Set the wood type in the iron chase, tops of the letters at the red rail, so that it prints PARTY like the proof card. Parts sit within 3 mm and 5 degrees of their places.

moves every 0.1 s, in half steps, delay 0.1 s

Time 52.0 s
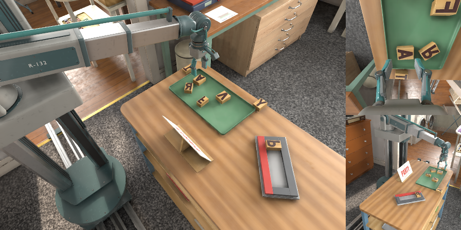C552 R512677454501600499426500433056e490615442

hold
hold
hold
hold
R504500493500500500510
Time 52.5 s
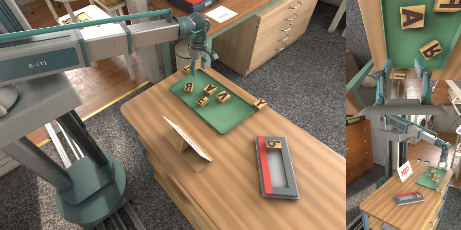C552 R512678454500600500427500432056e491616443

R510502484
R516504469
R524506457500498500500
R526506447
R529508444500496500500
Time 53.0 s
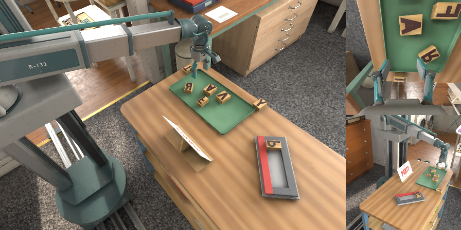C552 R514678450500600500427500432066e493617439

R526510447
R524512455
R517522467501498498500
R511530480
R504534491
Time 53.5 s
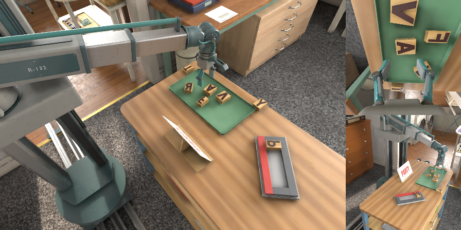C552 R520681439500600500428500430066e498619429

R503530497
R500522500
R500514500498500499472
hold
hold
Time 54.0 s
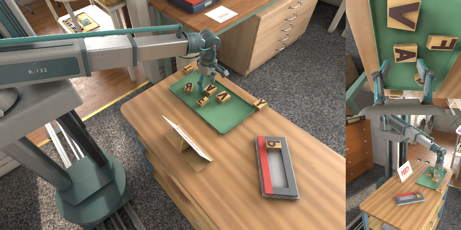C552 R521687438500600500429500430066e498624428

hold
hold
hold
hold
hold
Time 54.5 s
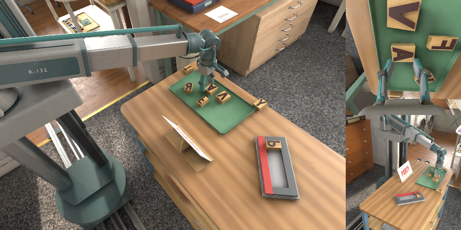C552 R521687438500600500429500430049e498624429

hold
hold
R500500500500500500517
hold
hold
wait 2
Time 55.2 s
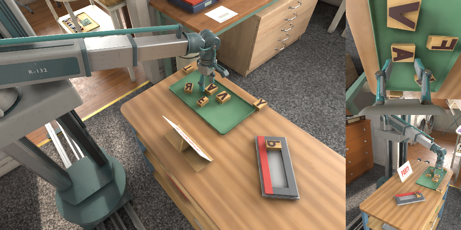C552 R521687438500600500429500430061e498624429

hold
R503500497
R508500492500502500500
R515502483500504500500
R520502478500506500500
R521502476500506500500
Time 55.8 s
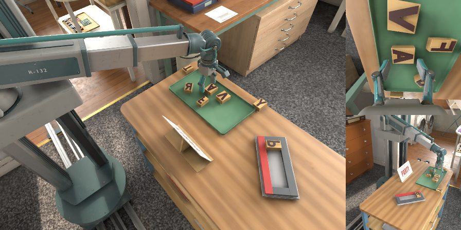C552 R522687437500600500428500431066e499624428

R518502480500506500500
R512500487
R506500493
hold
R500500500500500500472
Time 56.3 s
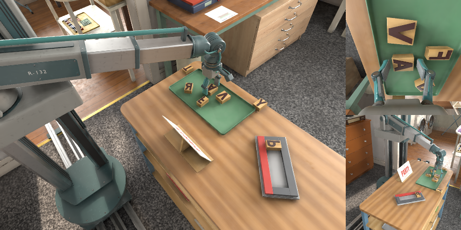C552 R525687433500600500426500433066e502625424

hold
hold
hold
hold
hold
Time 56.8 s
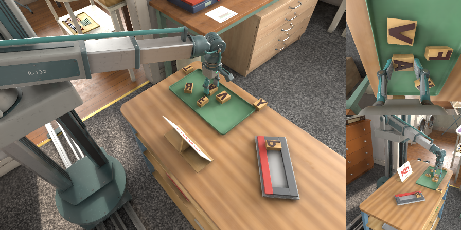C552 R525687433500600500426500433049e502625424

hold
hold
R500484500
R501468498
R504444493500502500500
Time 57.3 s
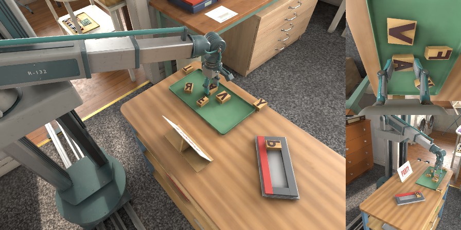C552 R525686433500600500426500433049e502624424

R511430482500506500500
R524432455500514500500
R540446426500520500500
R556470395500528500500
R568486375500534500500
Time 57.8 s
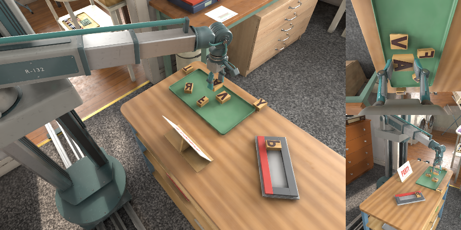C552 R530673424500600500420500440049e505613419

R572498366500538500500
R573498362500538500500
R573500362500538500500
R575500363498538499500
R575500364498538499500
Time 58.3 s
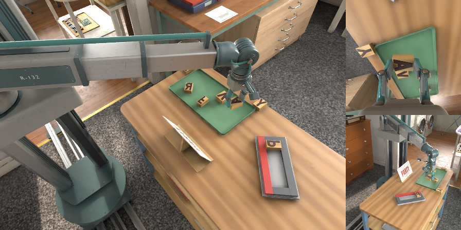C552 R546672395500600501407500464049e520612394

R573500364498538499500
R573500364500538500500
R573500364500536500500
R572504366500536500500
R568510373498534499500
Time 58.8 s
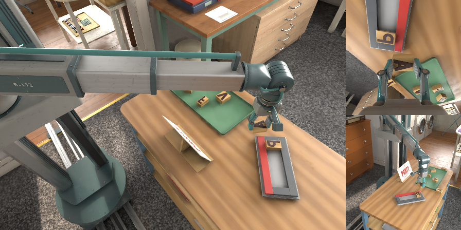C552 R562672366500600501400500492049e536612368

R556518395498530499500
R541522422498522499500
R524520455
R509514480
R503508495500502500500
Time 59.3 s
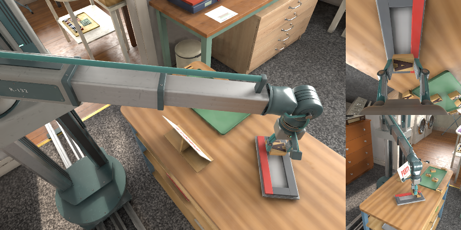C552 R572676347500600500401500510049e548615349

hold
hold
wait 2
R500504500
R500510500
R500514500
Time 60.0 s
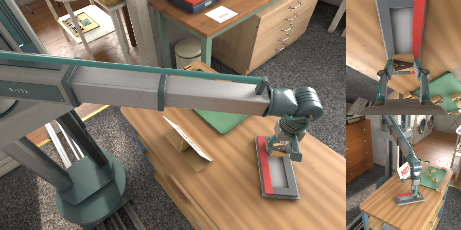C552 R573677346500600500401500511049e548616349

R500514500
R498514501
R499514502
R499514504
R501514504
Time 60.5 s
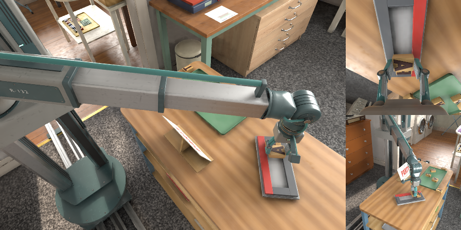C552 R572680347500600500401500511049e548619349

R501514504
R501514502
R499514502
R499514502
R499512502
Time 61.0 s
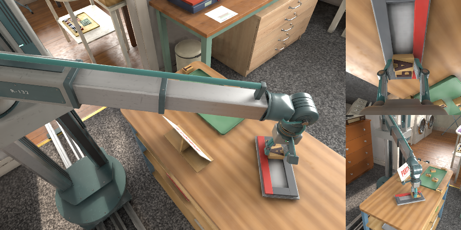C552 R573683347500600500401500511049e548622349

R500512500
hold
hold
hold
R500500500500500500517
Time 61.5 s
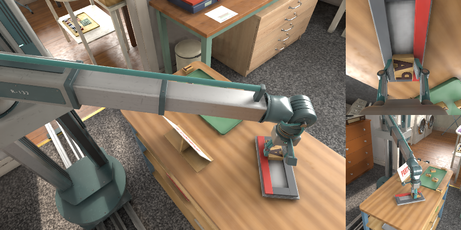C552 R572685347500600500401500511049e548624349

hold
hold
hold
hold
hold
R500486500
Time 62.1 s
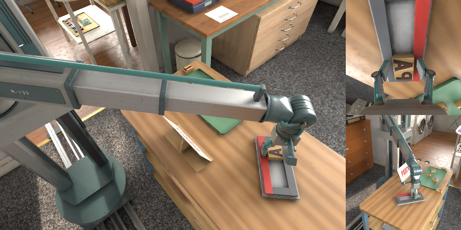C552 R572685347500600500401500511066e548624349

R499468502
R494446507500496500500
R487436517500492500500
R466442543500480500500
R444458570500468500500
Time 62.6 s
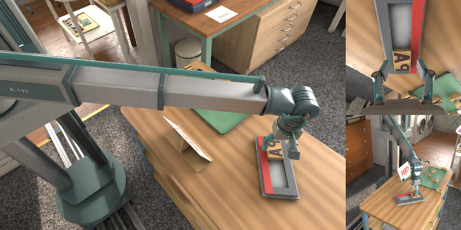C552 R571676349500600500400500508066e547617350

R423478598500456500500
R411492613500448500500
R402498623500442500500
R399500625500442500500
R399500625500442500500
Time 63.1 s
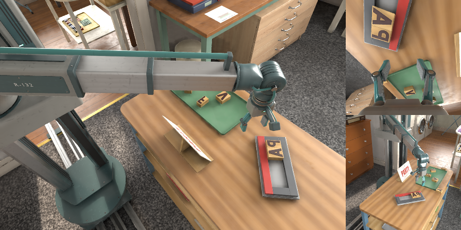C552 R553672371500600499404500472066e531612368

R401500625502442501500
R401500625502442501500
R401500625502442501500
R401500625500442500500
R401500625499442502500
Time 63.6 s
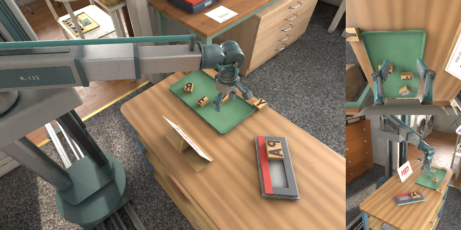C552 R531672398501600500425500434066e509611392

R399500625499442502500
R399502625501442502500
R402506621502442501500
R408510616502446501500
R423516596502456501500
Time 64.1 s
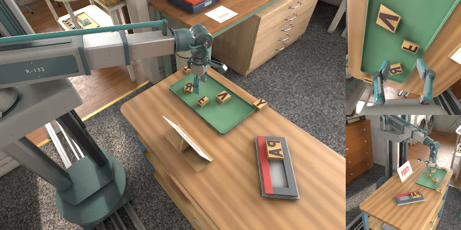C552 R510673426500600500461500408066e488611415

R444518572502468501500
R469518541500480500500
R487514519
R497510505
hold
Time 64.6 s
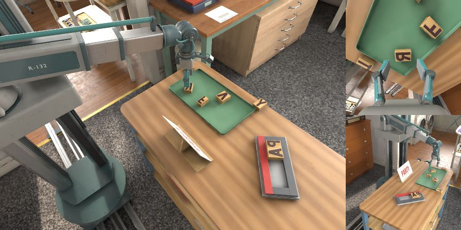C552 R500676438501600499480499402066e478614427

hold
hold
R498510499
R498522499
R498536499
R500542500
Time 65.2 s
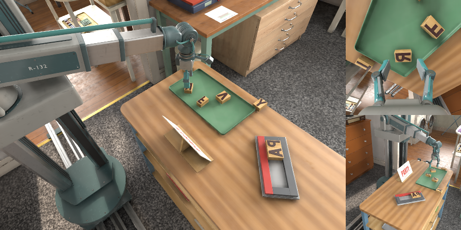C552 R500678438500600500479500402066e477616427

R500542500
R500536500
R500526500
R500514500
R500508500
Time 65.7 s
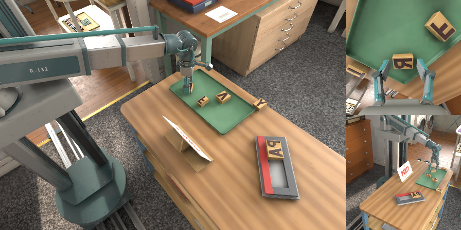C552 R500686438500600500479500402066e478623427

hold
R500502500500500500472
hold
hold
hold
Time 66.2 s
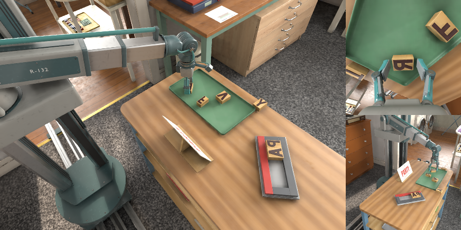C552 R500687438500600500479500402064e478624427

hold
hold
hold
hold
R500484500
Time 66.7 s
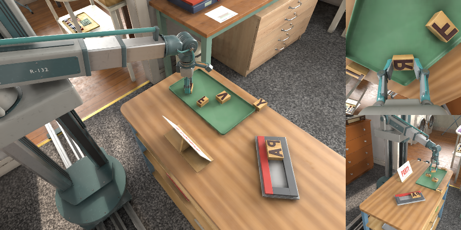C552 R500687438500600500479500402049e478624427

R500466500
R503442495500498500500
R512430485500492500500
R530434458500480500500
R549448430500468500500
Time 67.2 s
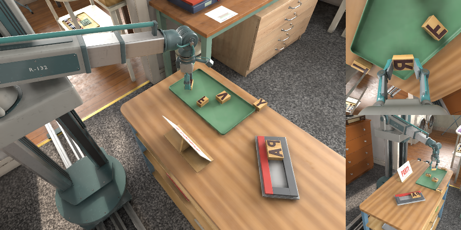C552 R500679437500600500481500402049e478617427

R566470404499456502500
R581486389500448500500
R585496380500442500500
R589500374500440500500
R589500374500440500500
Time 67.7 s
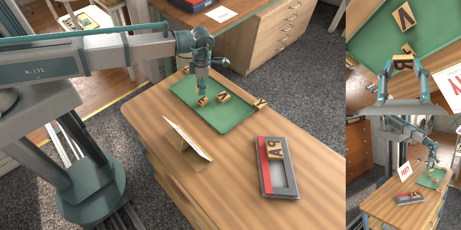C552 R515672417500600500513500401049e491611410

R589500374498440499500
R588500376498440499500
R586500376498440499500
R588500376500440500500
R588500376501440498500
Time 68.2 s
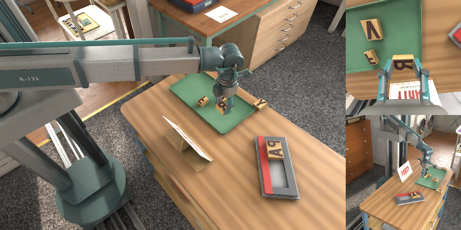C552 R534672390499600500555500417049e510611387

R588500376501440498500
R586500376499440498500
R586500376498440499500
R588500376498440499500
R586504378498442499500
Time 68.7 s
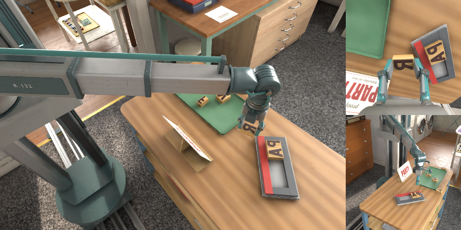C552 R553672363500600500586500450049e528612363

R582512385500446500500
R566518404500456500500
R549522430500466500500
R530520458499480498500
R513516481499490498500
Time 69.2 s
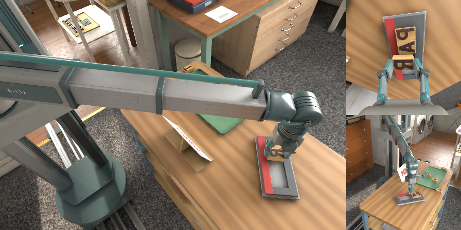C552 R570675340499600500599501485049e545614342

hold
hold
hold
R500502500
R500506500
R499510502
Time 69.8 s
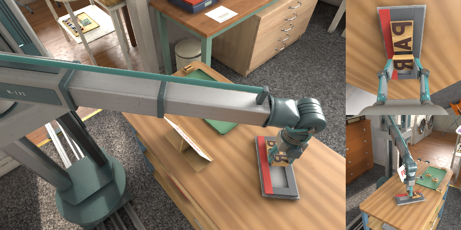C552 R571677337500600500599500489049e547616340

R499512502
R499514502
R500514500
R500514500
R499514502
